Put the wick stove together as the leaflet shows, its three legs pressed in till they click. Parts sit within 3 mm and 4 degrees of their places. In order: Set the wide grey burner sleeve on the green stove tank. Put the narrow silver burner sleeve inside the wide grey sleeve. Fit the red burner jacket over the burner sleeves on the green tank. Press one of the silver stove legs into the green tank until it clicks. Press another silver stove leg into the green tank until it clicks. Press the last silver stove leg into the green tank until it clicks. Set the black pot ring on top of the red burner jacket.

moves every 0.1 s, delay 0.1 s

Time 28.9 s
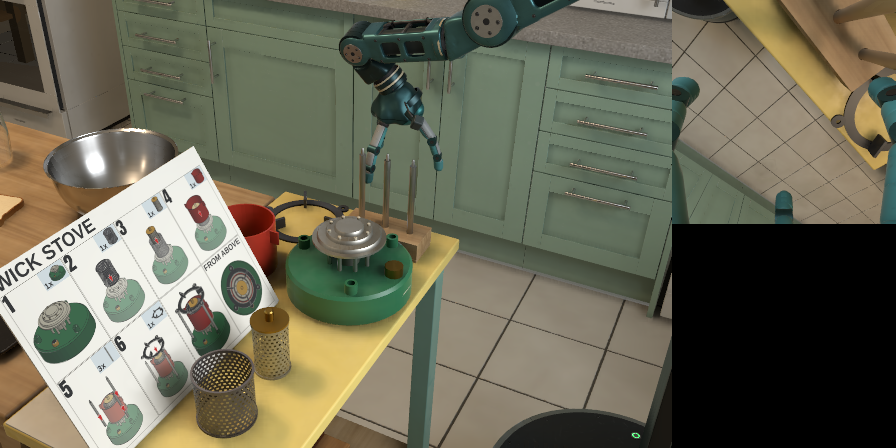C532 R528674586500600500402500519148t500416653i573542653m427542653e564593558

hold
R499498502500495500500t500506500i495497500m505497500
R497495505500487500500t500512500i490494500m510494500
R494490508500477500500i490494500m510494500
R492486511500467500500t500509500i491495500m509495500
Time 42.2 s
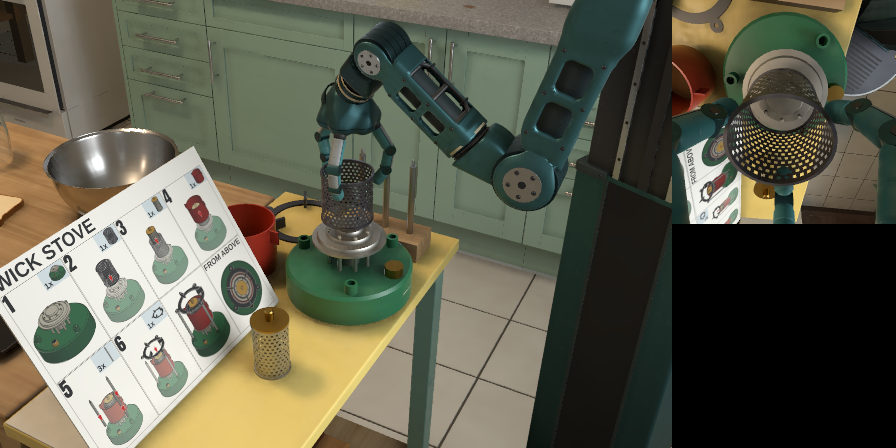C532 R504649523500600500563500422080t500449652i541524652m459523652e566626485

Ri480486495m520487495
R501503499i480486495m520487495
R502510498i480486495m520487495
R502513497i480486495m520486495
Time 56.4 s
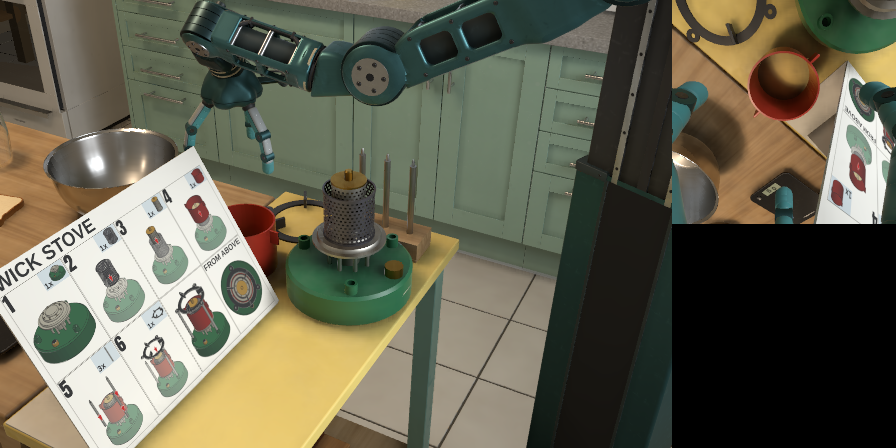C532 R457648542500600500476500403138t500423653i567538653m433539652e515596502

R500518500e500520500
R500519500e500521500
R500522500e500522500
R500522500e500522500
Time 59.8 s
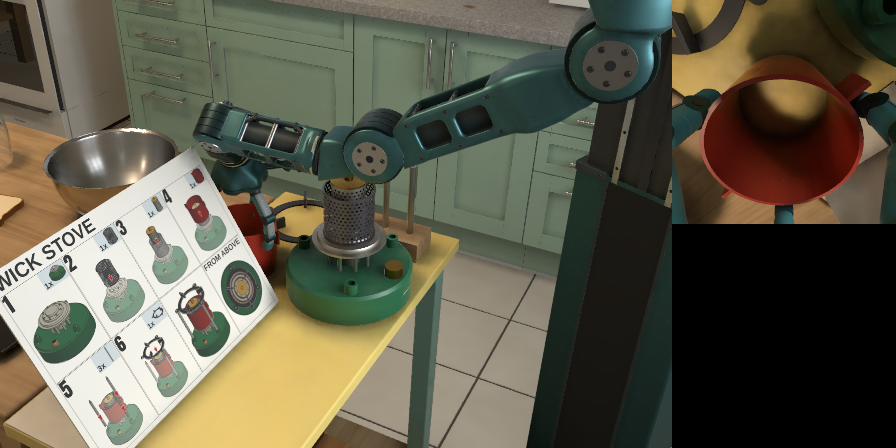C532 R457685542500600500476500403110t500435653i554531653m445532653e515624502

Ri467481495m536478494
Rm536478494
Ri468480495m536478494
Ri468480495m535478494
Ri468480495m535477494
R500497500i468480495m535477494
R500491500i468480495m535477494e500493499
R500485499i468480495m535477494e500484499
R500479499i468480495m535477494e500479499
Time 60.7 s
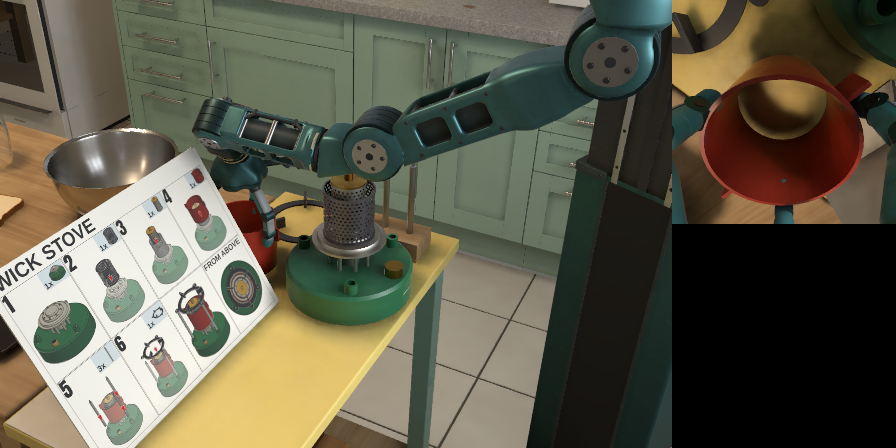C532 R457681542500600500476500403110t500435653i554531653m445532653e515621502

R501475500i468479495m535476494e500480500
R500474500i468479495m535476494e500481500
R500479500i468479495m535476494e500482500
R500481500i468479495m534476494e500482500
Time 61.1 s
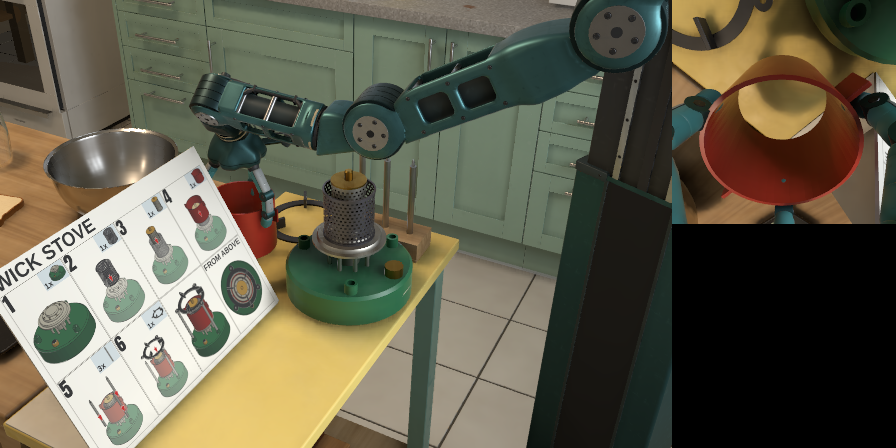C532 R457671542500600500476500403110t500435653i554531653m445532653e515612502

R500482500i468479495m534476494e500481500
R500480500i469479495m534475494e500481500
R500480500i469479495m534475494e500482500
R500483500i469478495m534475494e500483500
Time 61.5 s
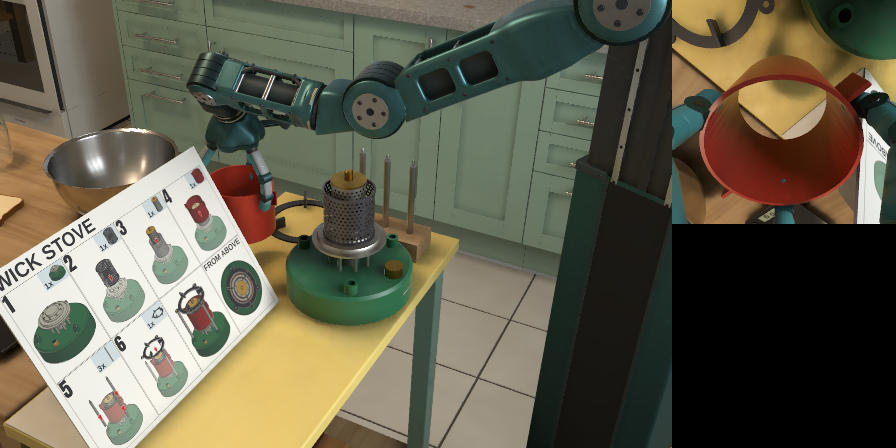C532 R457663542500600500476500403110t500435653i554531653m445532653e515604502

R501484500i469478495m534475494e501483500
R500481500i469478495m534475494e501482499
R500481500i469478495m534474494e500482500
R500483499i469478495m533474494e500482499
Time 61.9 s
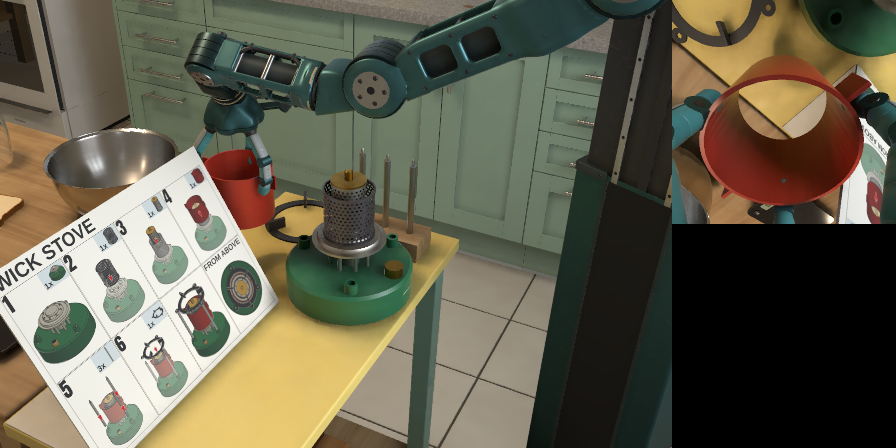C532 R457655542500600500476500403110t500435653i554531653m445532653e515596502

R501481499i469478495m533474494e500482499
R500480500i469478495m533474494e500481500
R500481500i469478495m533474494e500481500
R500481500i469478495m533474494e500481500
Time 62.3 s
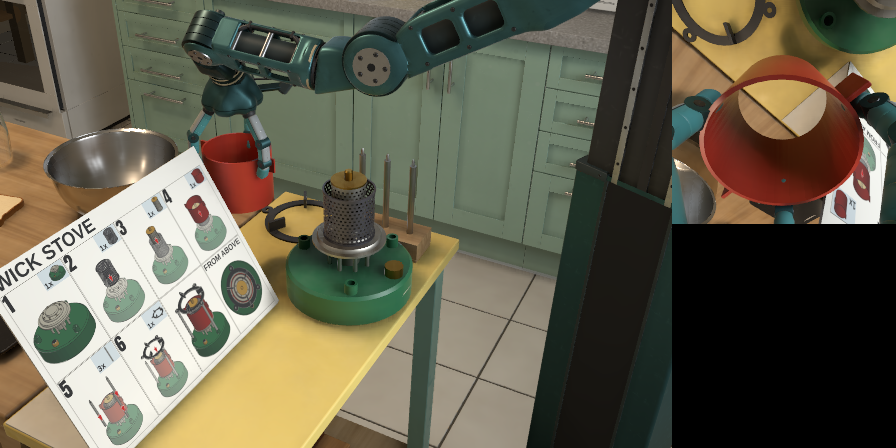C532 R457647542500600500476500403110t500435653i554531653m445532653e515588502

R500482500i470478495m533474494e501482500
R501486500i470478495m533473494e500482500
R501492500t500525499i470478495m533473494e500486500
Ri470478496m533473494
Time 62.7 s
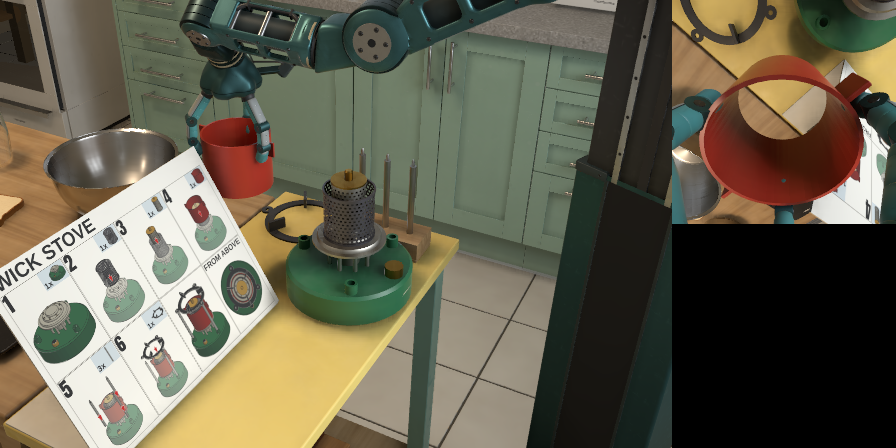C532 R457641542500600500476500403110t500435653i554531653m445532653e515581502

Ri470478496m533473494
Ri470478496m533473494
Rt500526499i470478496m533473494
Ri471478496m532473494
R503496498500498500500i471478496m532473494
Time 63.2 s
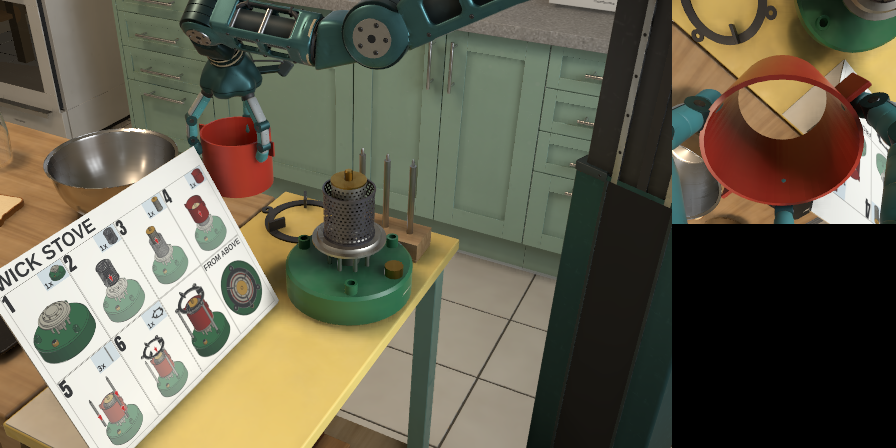C532 R457641542500600500476500403110t500435653i554531653m445532653e515581502

R511492496500494500500i471478496m532473494
R519488493500489500500i471478496m532473494
R527484490500484500500i471478496m532473494
R531480487500481500500i471478496m532472494
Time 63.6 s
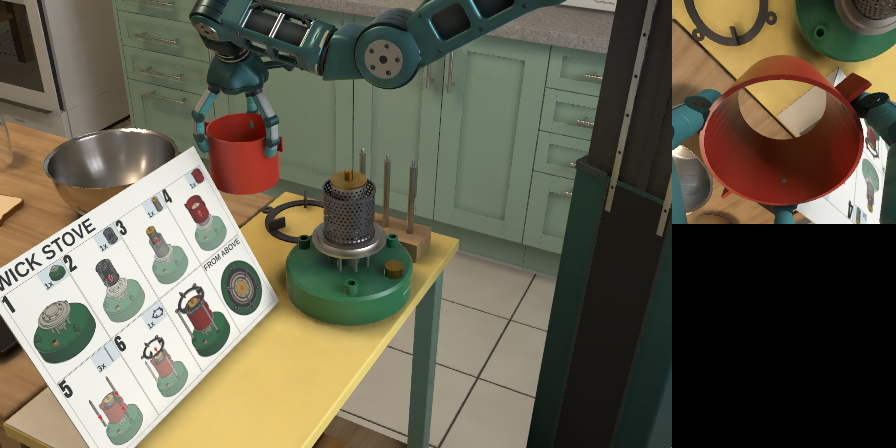C532 R463637540500600500489500401110t500435653i554531653m445532653e524593499

R536476485500478500500i471478496m532472494
R540473483500475500500i472478496m532472494
R545473480500472500500i472478496m532472494
R549474478500469500500t500527499i472478496m532472494
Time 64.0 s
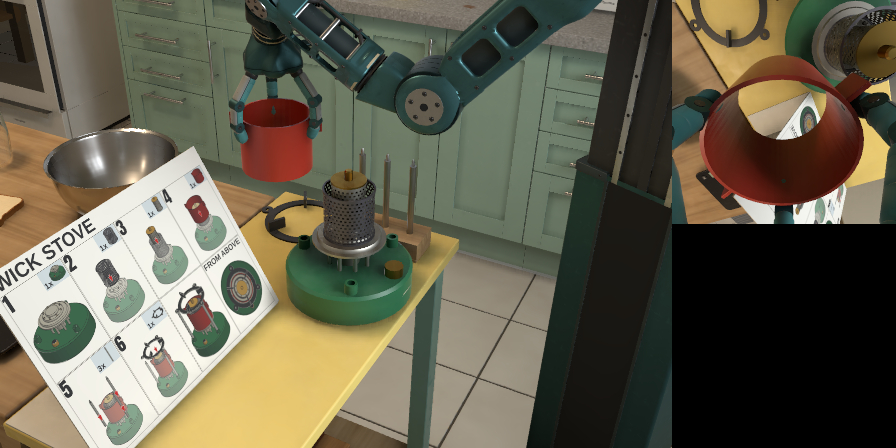C532 R480627533500600500524500403110t500435653i554531653m445532653e538606495

R550480478500470500500i472478496m532472494
R547488480500473499500i472478496m532472494
R535498485500480499500i472478496m532472494
R521508491499487499500i473478496m532472494
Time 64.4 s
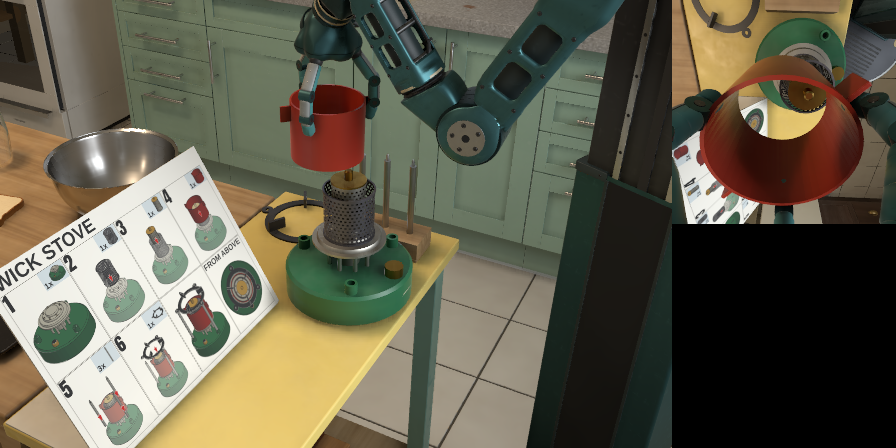C532 R501620524499600501562501422110t500435653i554531653m445532653e551614491

R509510495499493499500i473478496m531472494
Ri473478496m531472494
R500500500i473478496m531471494
Ri473478497m531471494
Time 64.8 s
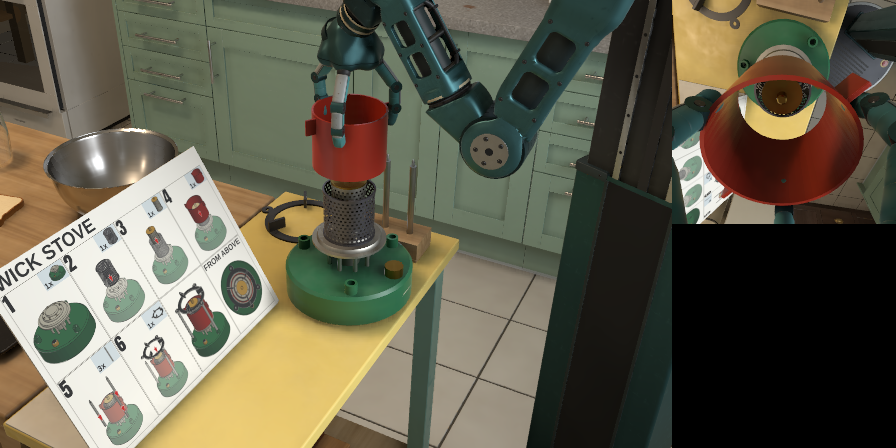C532 R505623522500600501569500428110t500435653i554531653m445532653e555616490

Ri473478497m531471494
R501506500i473478497m531471494
R501516500i474478497m531471494
R501526500500498500500i474478497m531471494
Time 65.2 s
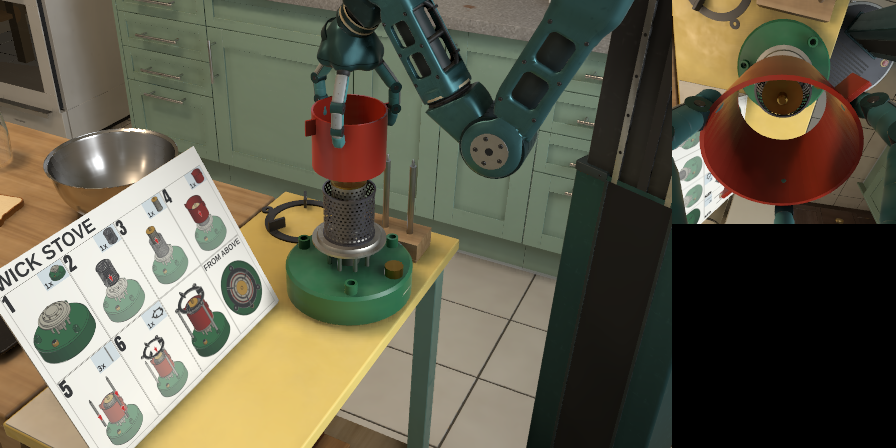C532 R505625523500600500569500427110t500435653i554531653m445532653e557617489

R500535500500496500500i474478497m531471494
R500541500500495501500i474478497m531471494
R500544500500495501500i474478497m531471494
R500542500500495500500i474478497m531471494
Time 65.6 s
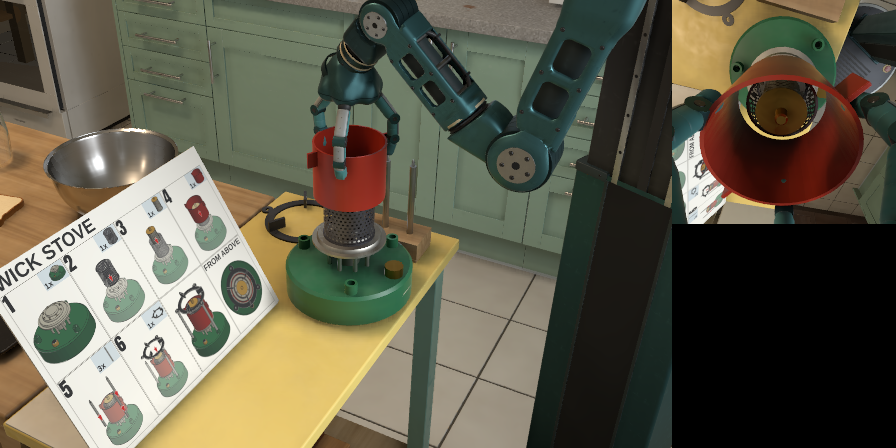C532 R505642523500600500573500432110t500435653i554531653m445532653e568620484

R501537500500495500500i474478497m531471494
R500528500500497501500t499526499i475478497m530470494
R500517500500499501500i475478497m530470494
R500508499i475478497m530470494
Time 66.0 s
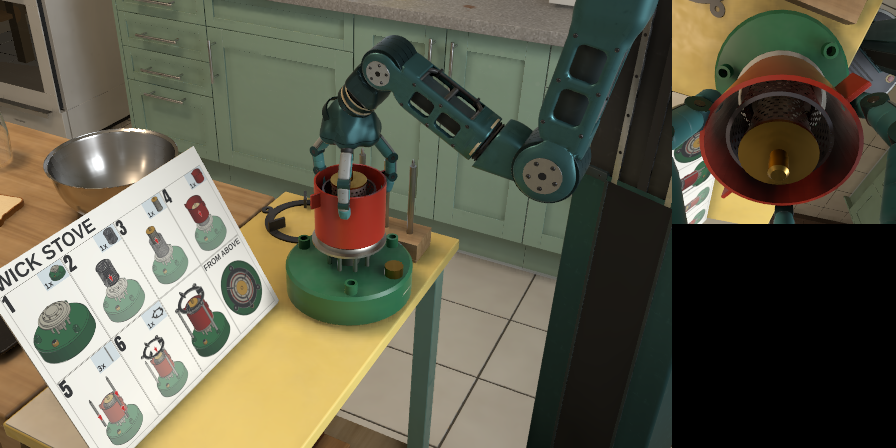C532 R505656523500600500577500436110t500435653i554531653m445532653e573621482

Rt499527499i475478497m530470494
Ri475478497m530470494
Rt499526499i475478497m530470494
Rt499525500i475481498m531473495
Rt500512501i489490500m515487500
R500500500t500499500i500500501m500500501
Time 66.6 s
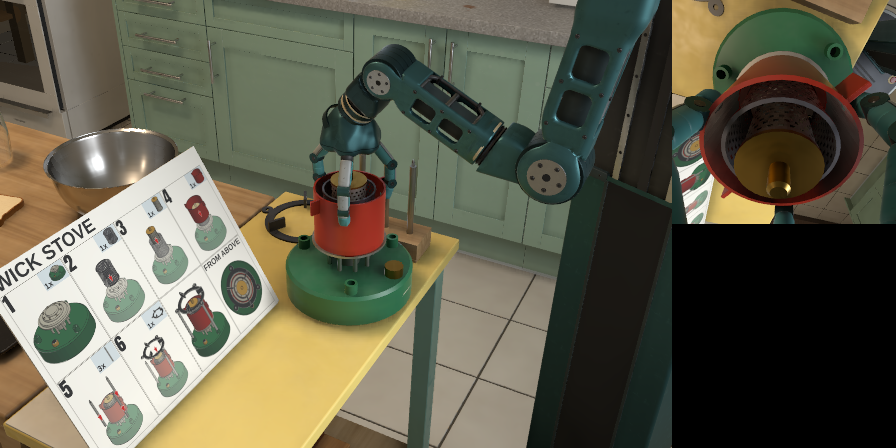C532 R505657523500600500577500436113t500433653i555532653m444532653e573621482

Ri501501500m499501500
Rt500499500i501501500m499501500
R500500500500505500500t500499500i501501500m499501500
R500500500500512500500t500497500i502501500m498501500
R500500500500519500500t500492500i508505500m493504500
R500500500500524500500t500494500
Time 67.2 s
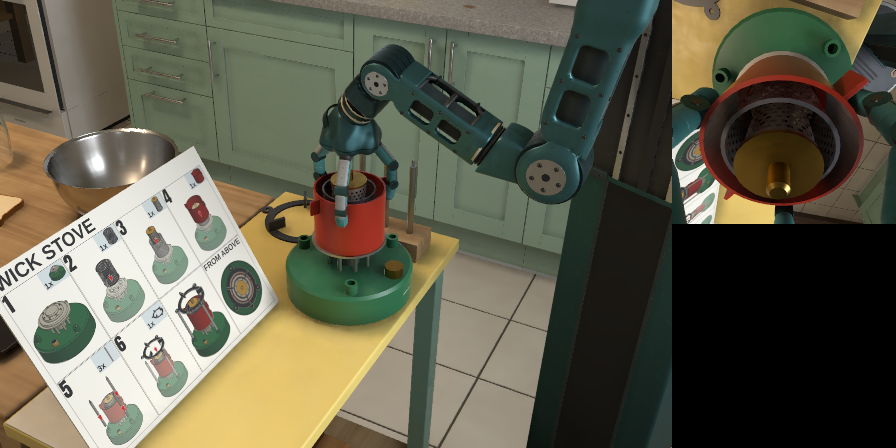C532 R505658523500600500568500427118t500431653i557533653m442534653e572621482

R500500500501523500500t500497499i505503499m496503499
R500500500501520500500
R500500500500513500500
hold
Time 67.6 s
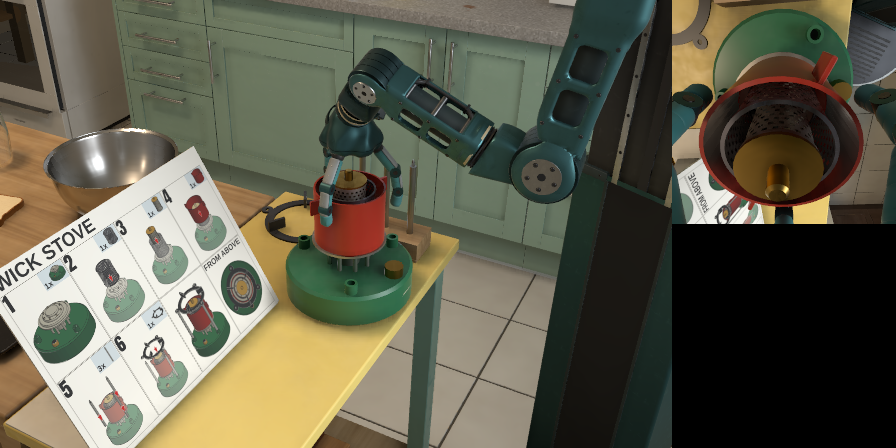C532 R505658523500600500541500409129t500427652i563536653m437537652e570621482

hold
R500500500500500500500t500505500i497498500m504498500
Rt500510500i492496500m509495500
Rt500512500i490494500m511493500
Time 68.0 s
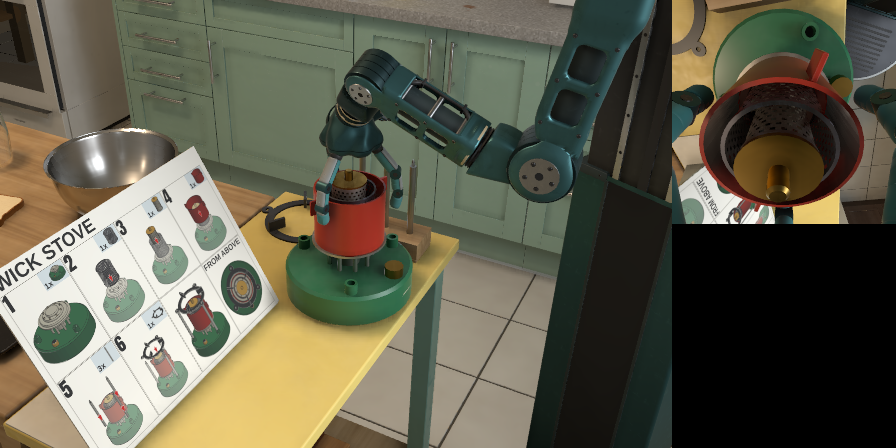C532 R505658523500600500539500408122t500431652i560535652m440535652e570621482

Rt500509500i490494500m505497500
Rt500494500i499500500m500500501
Rt500505502i486492501m516491501
Rt500518501i473484498m531482498
Rt500529499i462478494m540477493
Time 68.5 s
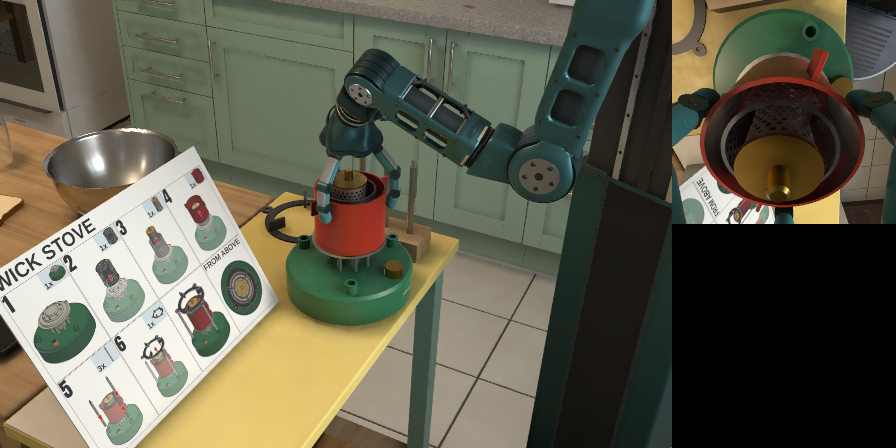C532 R505658523499600500540500408112t500434653i555532653m444532653e570621482

R500500500500498500500
R500500500500491500500
R500500500500484500500m539478493
R501500500500480500500
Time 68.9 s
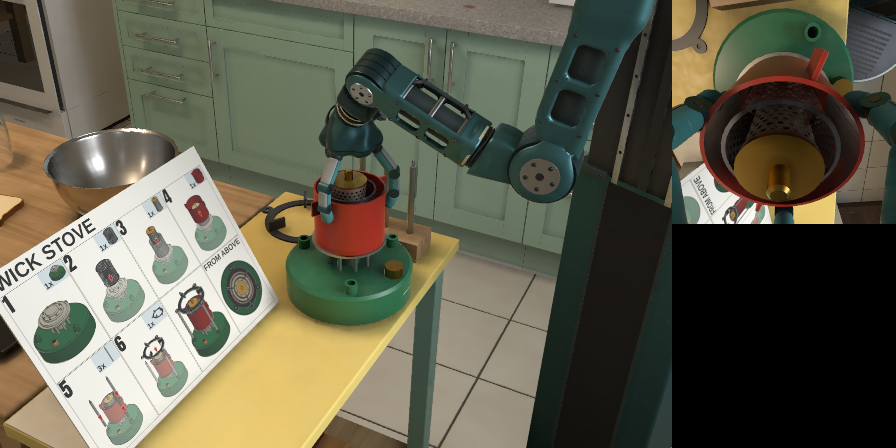C532 R505658523500600500548500412110t500436653i554531653m445532652e571621482

R501500500500478500500
R500500500500480500500
R500500500500484500500
R500500500500491500500
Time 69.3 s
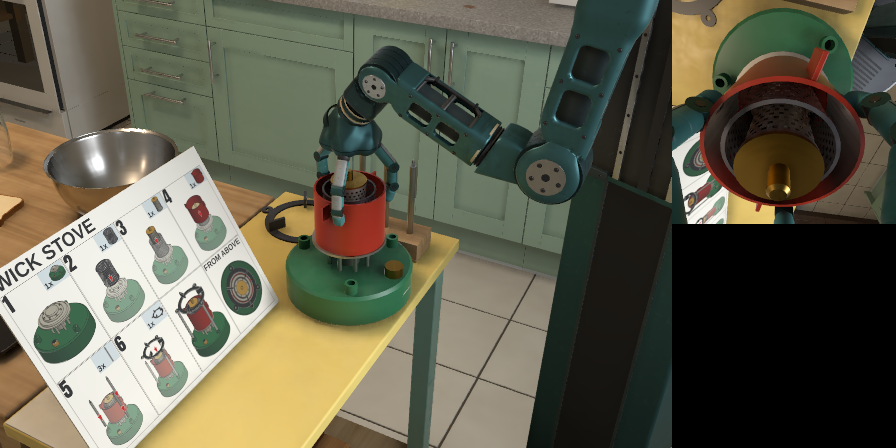C532 R505658523500600500572500431110t500436653i554531653m445532652e573621482

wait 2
Rt500518500i473485498m528484498
R500499500t500505501i492496501m508495501
Rt500499500i501500500m499500500
Rt500499500i501501500m499501500
Rt500498500i501501500m499501500
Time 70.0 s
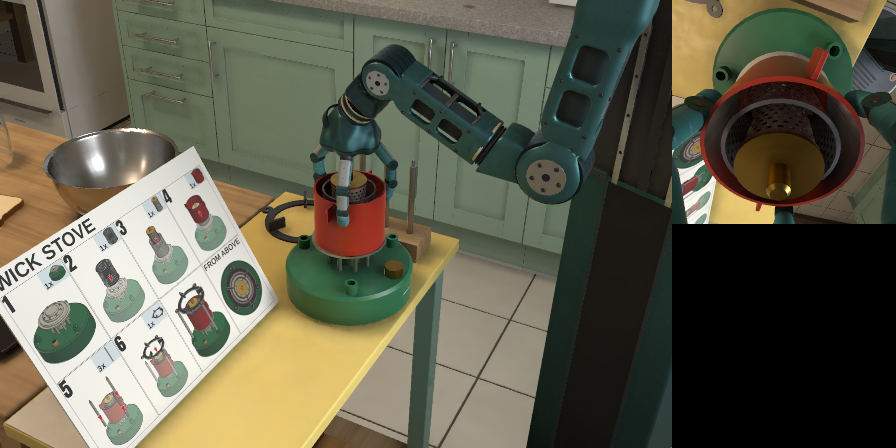C532 R505658523500600500576500435114t500434653i556532653m443533652e573621482

R500498500t500498500i501501500m499501500
R500490499t500494500i505503500m495503500
R500482500t500493500i507504500m493504500
R500479500m495503500
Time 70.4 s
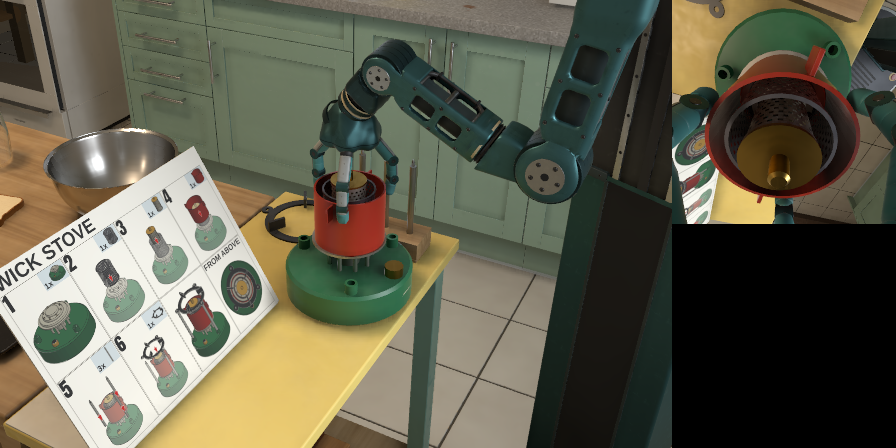C532 R505653523500600500576500435124t500429653i560535653m439535653e572621482

R501480501500501500500
R506479504500505500500t500500499
R512478510500510500500
R524483521500514500500
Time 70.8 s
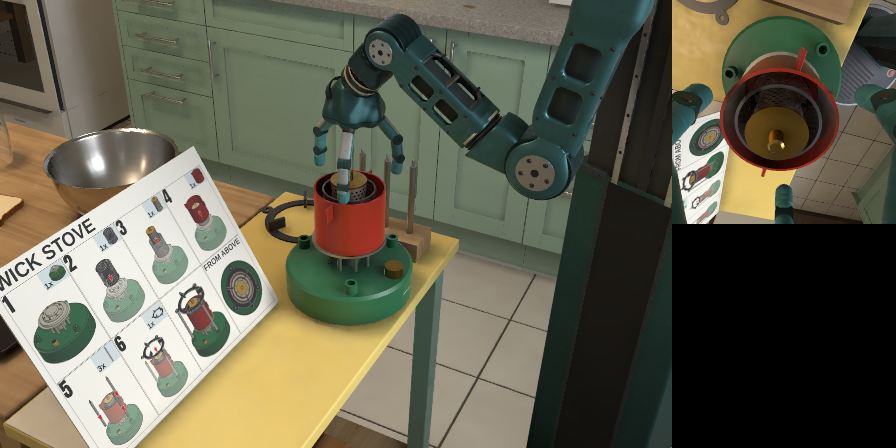C532 R507644525499600500570501429130t500427653i563537653m437537653e569620484

R535490532500517499500
R541497539500518499500
R541503542500518500500
R537509540500517500500
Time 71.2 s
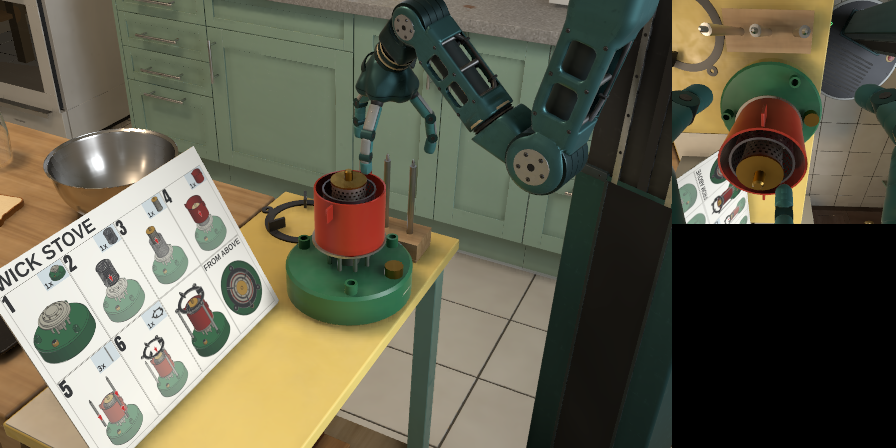C532 R524642541499600500549500413130t500427652i563537653m437537653e572621487

R531513535500515499500
R520517523501510499500
R510519511501506499500
R504513503
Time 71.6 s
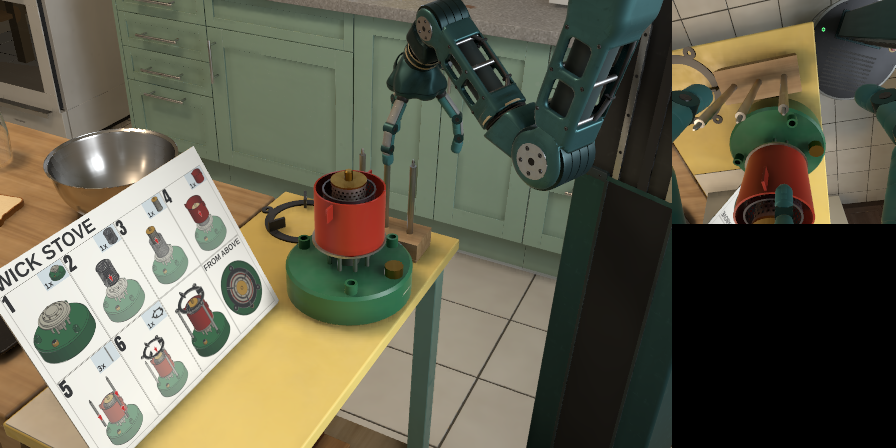C532 R533649552500600499533499406130t500427652i563537653m437537653e575621488

hold
hold
hold
R499511501t500503500i499499500m502499500
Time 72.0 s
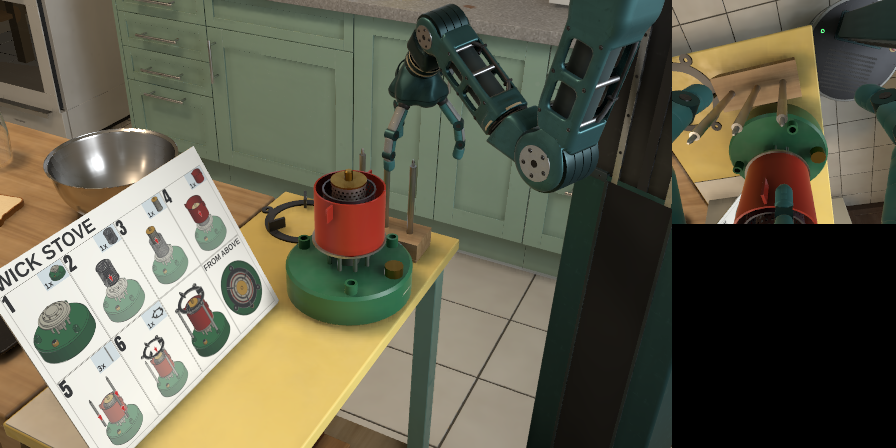C532 R534650552500600500533500406130t500427652i563537653m437537653e575621488

R498521501t500509500i494496500m507496500
R499524500t500512500i491495500m510494500
R499522500t500510500i491495500m510494500
R500513500t500506500i491495500m510494500
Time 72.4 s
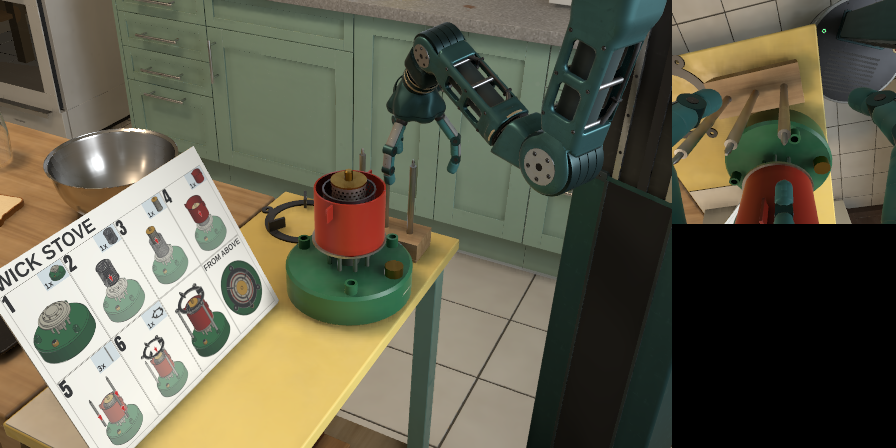C532 R533660552500600500533500406110t500438652i556532653m445532653e577621485

Rt500504500i490494500m510494500
Rt500504500i490494500m510494500
R500500500t500506500i490494500m510494500
Rt500508500i490494500m510494500
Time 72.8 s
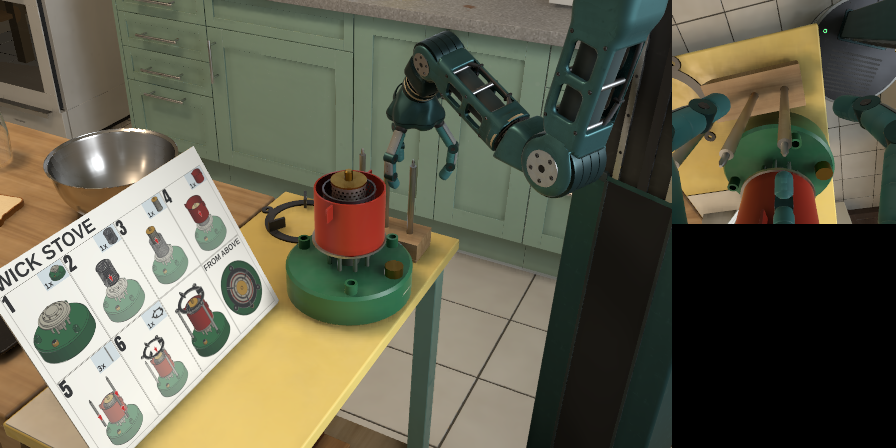C532 R533661552500600500533500406089t500443652i545526653m457525653e577621485

Rt500508500i490494500m510494500
Rt500508500i489494500m510494500
Rt500511500i489494500m511494500
Rt500512500i489494500m511494500
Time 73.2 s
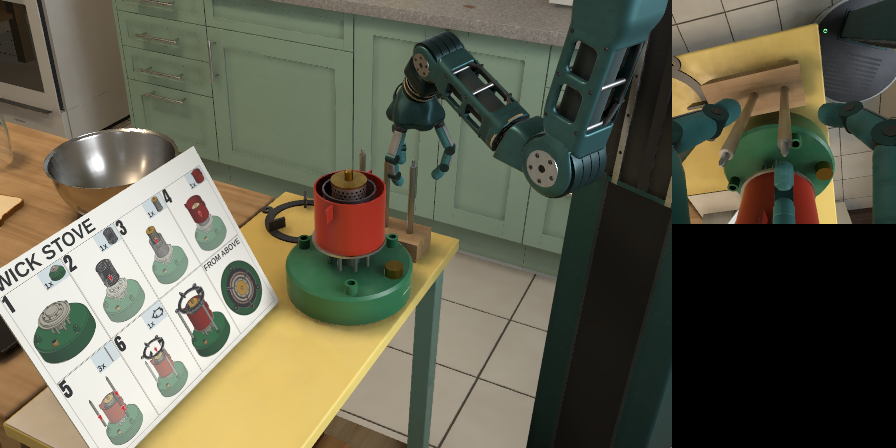C532 R533661552500600500533500406064t500453652i533519653m468518653e577621485

Rt500512500i489494500m511494500
Rt500512500i495497500m505497500
Rt500512500i495497500m504497500
Rt500506500i498499499m502499499
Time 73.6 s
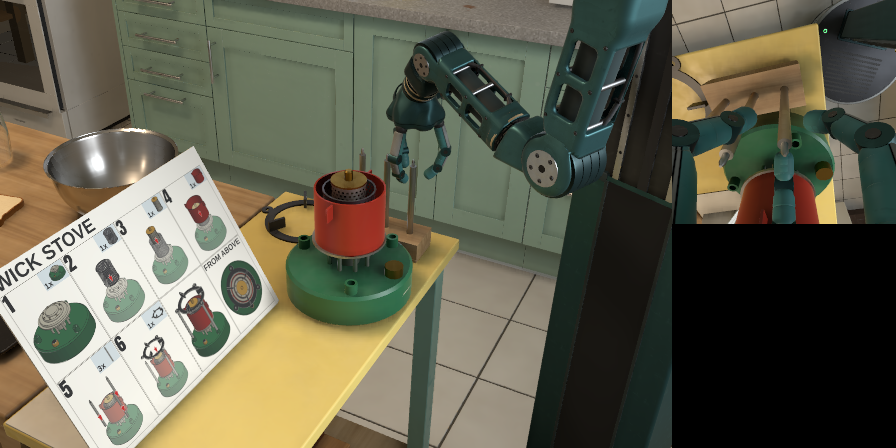C532 R533661552500600500533500406040t500469652i524514653m477513653e577621485

Rt500505498i489494496m510494496
Rt500501500i498499500m502499500
Rt500504501i497498501m503498501
Rt500502501i499499502m501500502
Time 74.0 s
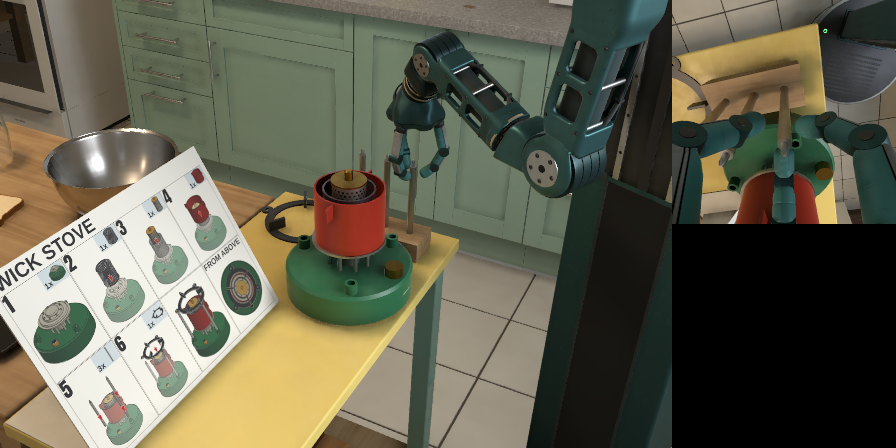C532 R533661552500600500533500406030t500473652i519511652m482511652e577621485

Rt500504500i496498500m503498500
Rt500506500i495497500m505497500
Rt500505500i495497500
Rt500505500i496497500m504498500
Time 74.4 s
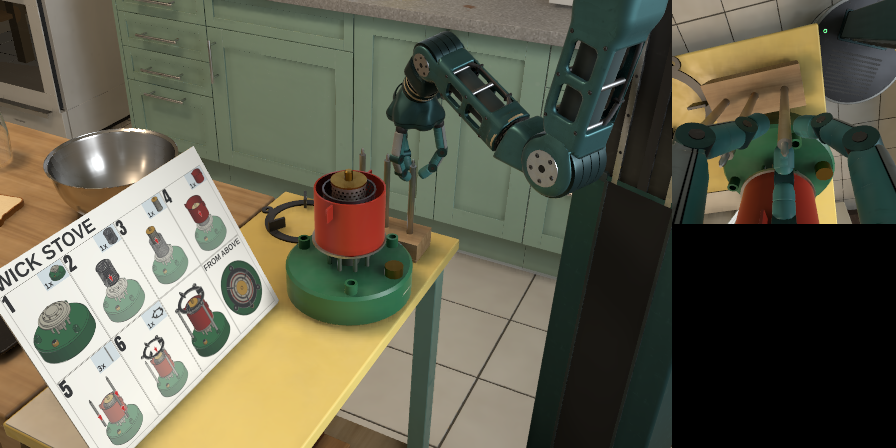C532 R533661552500600500533500406019t500479653i515508653m486508653e577621485

Rt500505500i495497500m505497500
Rt500505500i495497500
Rt500505500i495497500m505497500
Rt500505500i495497500m505497500
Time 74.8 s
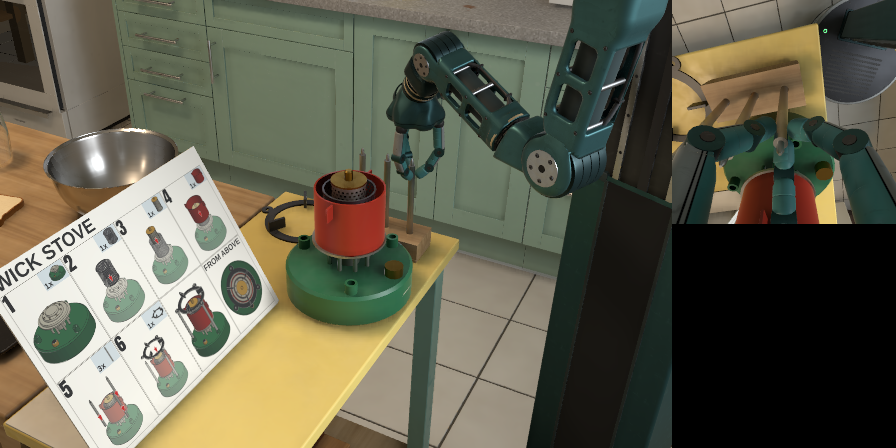C532 R533661552500600500533500406009t500484653i510506653m490506653e577621485

Rt500506497i492495495m508496495
Rt500513493i482490488m517490488
Rt500520487i474485478m525485479
R500499500t500521487m525485480
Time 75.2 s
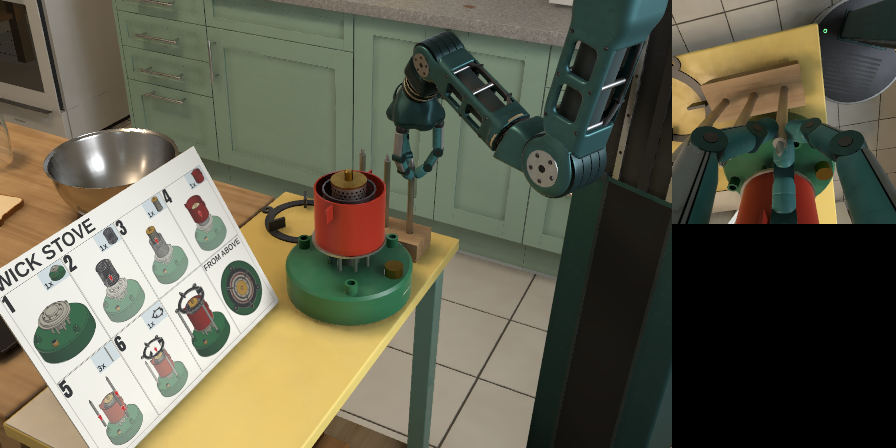C532 R533661552500600500533500406005t500486652i508504652m492505652e577621485

R500492500t500520488i475486480
R500482500i476486481
R500475499
R500472498500499500500
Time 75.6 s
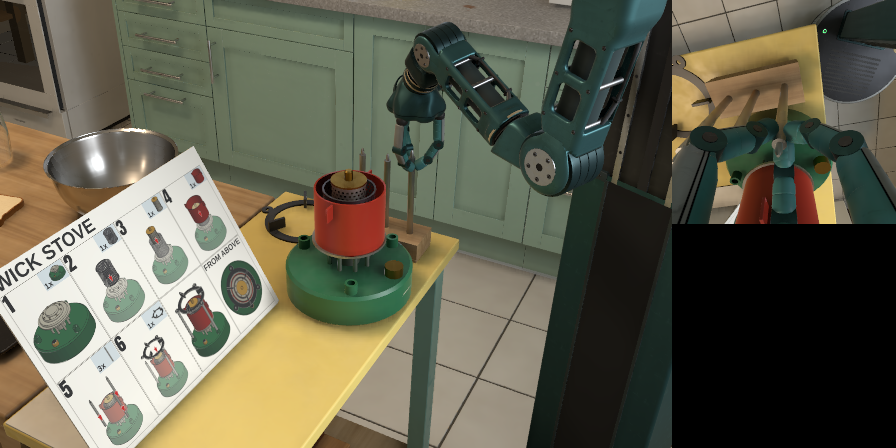C532 R533654552500600500533500406005t500486652i507504652m492505652e576621486

R497470488500498500500
R493468475500497500500
R489472459500496500500
R487479445499496500500
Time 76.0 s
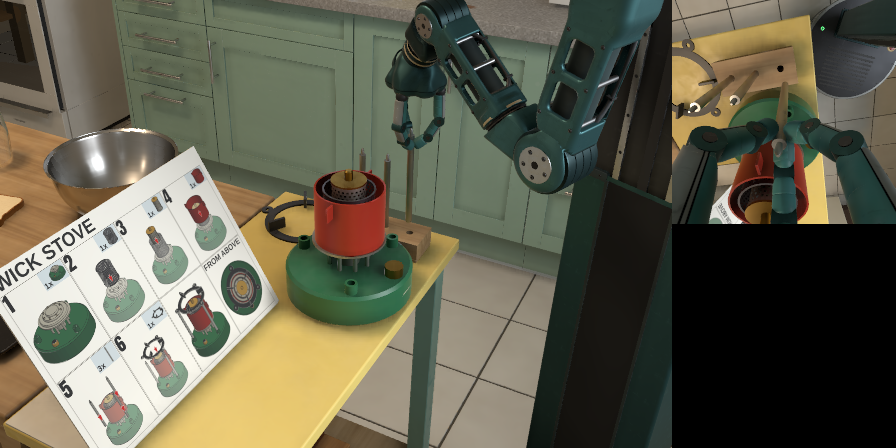C532 R530641542499600501537501407005t500486652i507504652m492505652e575621485

R486483439499496499500
R484485439499497499500
R477489442499497500500
R469494445
